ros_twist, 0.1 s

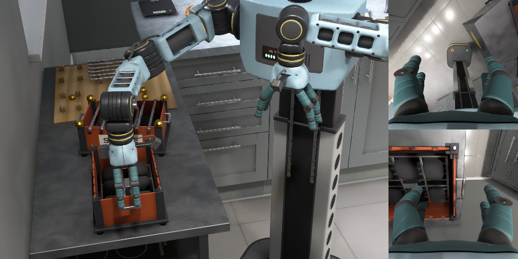R 613 -212 126, 3 2 -100, 77 64 4, 111, tips 19 -63 131, 19 64 132, -19 64 132, -19 -64 132. L 397 109 296, 0 0 -100, 0 -100 0, 112, tips 19 66 131, 19 -66 131, -19 -66 131, -19 66 131. Base. Camera 1498 512 960, -74 -44 -51, -49 87 -4

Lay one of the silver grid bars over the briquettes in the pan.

right_twist: {linear: {x: -0.040, y: -0.041, z: 0.071}, angular: {x: 0.00, y: 0.01, z: 0.26}}
right_gripper: {position: 0.090}
right_thumb: {thumb_x: 0.000, thumb_y: 0.011, thumb_z: 0.003}
right_index: {index_x: 0.000, index_y: -0.012, index_z: 0.009}
right_middle: {middle_x: 0.000, middle_y: 0.000, middle_z: 0.000}
right_ring: {ring_x: 0.000, ring_y: 0.012, ring_z: 0.010}
left_twist: {linear: {x: 0.000, y: 0.000, z: 0.000}, angular: {x: 0.00, y: 0.00, z: 0.00}}
left_gripper: {position: 0.112}
left_thumb: {thumb_x: 0.000, thumb_y: 0.000, thumb_z: 0.000}
left_index: {index_x: 0.000, index_y: 0.000, index_z: 0.000}
left_middle: {middle_x: 0.000, middle_y: 0.000, middle_z: 0.000}
left_ring: {ring_x: 0.000, ring_y: 0.000, ring_z: 0.000}
cmd_vel: {linear: {x: 0.000, y: 0.000}, angular: {z: 0.00}}
